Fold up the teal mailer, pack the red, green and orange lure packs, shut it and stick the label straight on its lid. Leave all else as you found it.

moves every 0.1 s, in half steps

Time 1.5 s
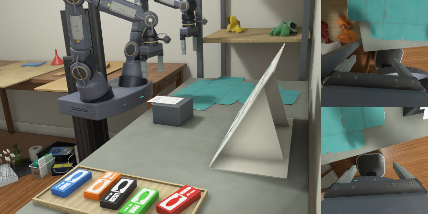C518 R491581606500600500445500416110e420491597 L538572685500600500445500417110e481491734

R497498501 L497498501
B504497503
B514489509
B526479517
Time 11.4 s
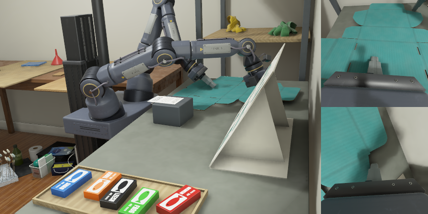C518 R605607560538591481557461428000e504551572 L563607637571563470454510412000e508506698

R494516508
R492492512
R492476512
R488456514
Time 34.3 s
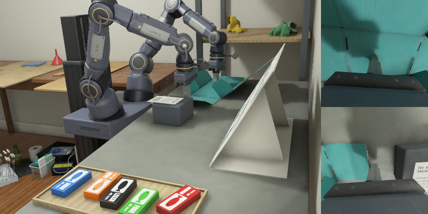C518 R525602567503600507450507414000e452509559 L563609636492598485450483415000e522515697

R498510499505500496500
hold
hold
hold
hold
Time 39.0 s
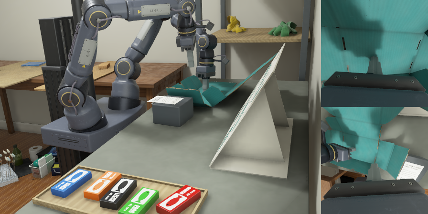C518 R531568574509598518488519402000e450511542 L547609609492599486450484415000e505514669

R540516562493428488500 L499496504498504499500
R538522558492430487500 L510468528492520494500
R535530558492428487500 L522442556483540486500
R523546545493428488500 L530450581476556481500
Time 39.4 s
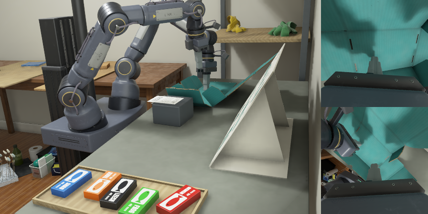C518 R540573587508598516541512410000e463517548 L550603615495598481438482424000e500512674

R510560528493430488500 L532480595475564480500
R501568516493432488500 L533496600473568479500
R498570513493434488500 L532498602474568477500
R495570511496452492500 L516498603474570477500
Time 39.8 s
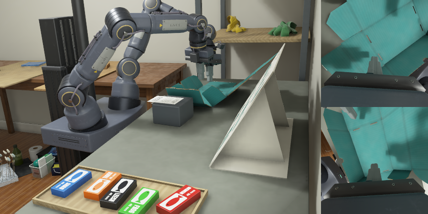C518 R542587592508598516581503442000e468522546 L557600637496593465407483466000e494512685

R495572511498472496500 L497500607474572477500
R495574511499488497500 L470504603482574473500
R495574511 L445506591493574471500
R494560505 L426508558494568474500
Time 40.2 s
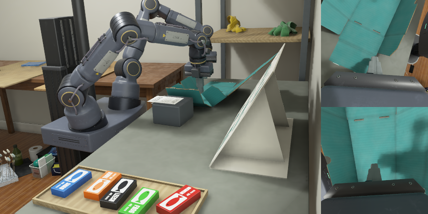C518 R541603595508598516588501453000e471526546 L552601659491589456402500520000e488512691

R497542501 L422512519485560483500
R498530499 L437512486479540495500
R498522499 L459508465477516506500
R498520499 L478506465484504509500
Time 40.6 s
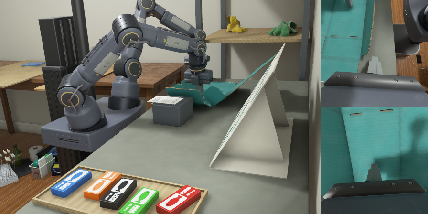C518 R541609595508598516588500453000e473527546 L539603658482583447412511547000e484511691

R498520499499500502500 L488504475
hold
hold
L498498499
hold
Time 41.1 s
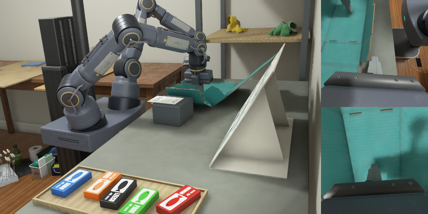C518 R541609595508598515588500453000e473527546 L537604654480582446412510547000e485512692

hold
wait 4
L528502488
L557504474498498499500
L563492454e545530516
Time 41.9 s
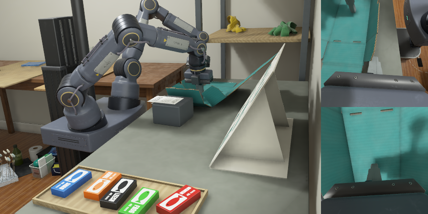C518 R541609595508598515588500453000e473527546 L543604652481581445412511547000e489514693

L554480435499500497500
L533470428497500493500
L511472423496500492500
L490478426496500492500
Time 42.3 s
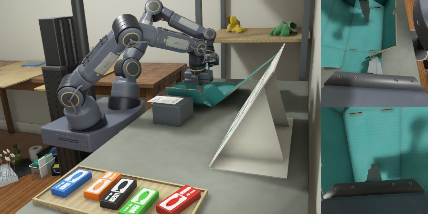C518 R541609595508599515588500453000e473527546 L551600640483581444412514546000e495517693

L474488429496500492500
L459502440496500492500
L448514452496500492500
L447520471
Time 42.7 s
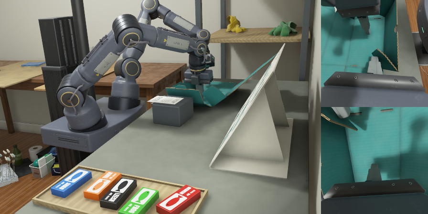C518 R541609595508599515588500453000e473527546 L544599625488580441414521546000e490513690

L452522484
L469516496498500499500
L483508500
L490504500
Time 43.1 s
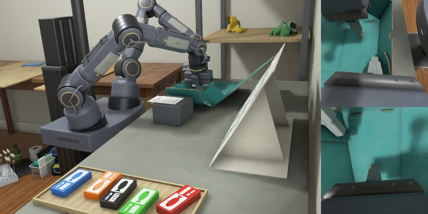C518 R541609595508598515588500453000e473527546 L537603623489580441414523546000e487511689

L500500500
L530484506501500503500
L560470519502500504500
L569474547504500508500
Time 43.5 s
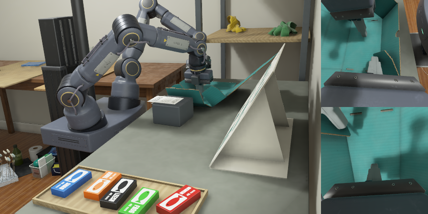C518 R541609595508598515588500453000e473527546 L543600625488580441414521546000e490513690

L569484566506500509500
L582494544504500508500
L594502508505500506500
L599512515512500503500
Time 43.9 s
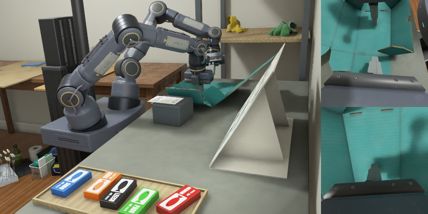C518 R541609595508598515588500453000e473527546 L558598634484581443413515546000e503521692

L594518536521498497500
L591522533537498489500
L595522514548498482500
L597518482537498489500
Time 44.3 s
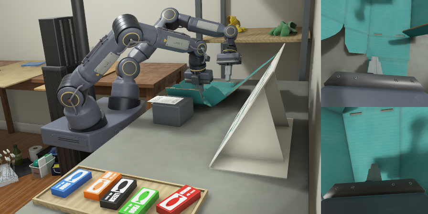C518 R541609595508599515588500453000e473527546 L581603640488593466413507548000e516529684

L588516456513498502500
L546518432476498520500
L503516422450498534500
L478506461460498526500
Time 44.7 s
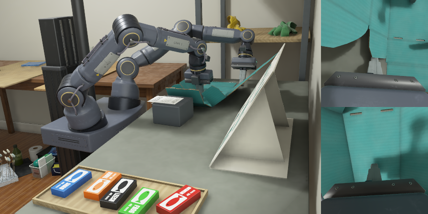C518 R541609595508598515588500453000e473527546 L593606629480589460412501547000e531546675

L462490498
L438474501
L426460498497500501500
L428454482
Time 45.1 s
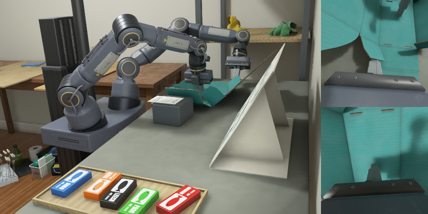C518 R541609595508599515588500453000e473527546 L582602628473582449411500546000e525539682

L434458465
L446472448
L454486437
L470508431
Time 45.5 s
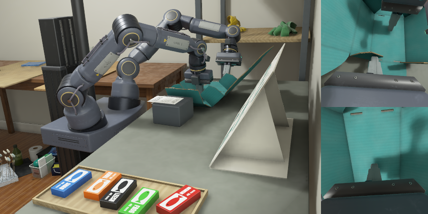C518 R541609595508599515588500453000e473527546 L571596618473582449411500546000e518530682

L484522431
L497530444
L504528462
L507520478
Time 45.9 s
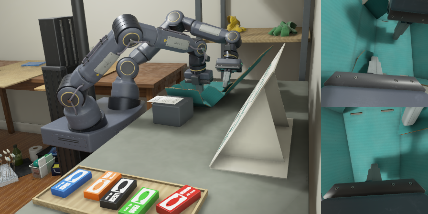C518 R541609595508599515588500453000e473527546 L569602606473582449411500546000e522533677

L506512487
hold
L496498502
L490478525
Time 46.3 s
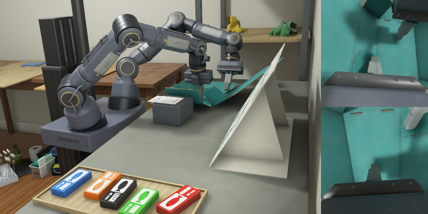C518 R541609595508599515588500453000e473527546 L570603605473582449411500546000e523534677

L490460554
L508460581
L523474593504500498539
L507478585522500489500
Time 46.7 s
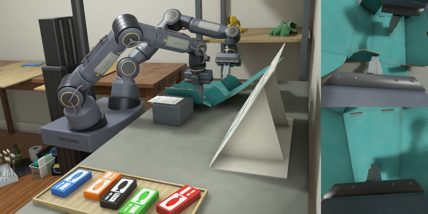C518 R541609595508599515588500453000e473527546 L572596621474582450411500546000e518530683

L483468568542502478540
L476448539551502472540
L485436514554500471540
L487444484550500473540e473466462
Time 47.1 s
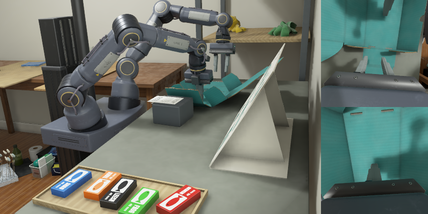C518 R541609595508599515588500453000e473527546 L568586631491598481412501547048e506517678

L484468463539500478540
L485490465522500489540
L487504477508500496533
L493506488
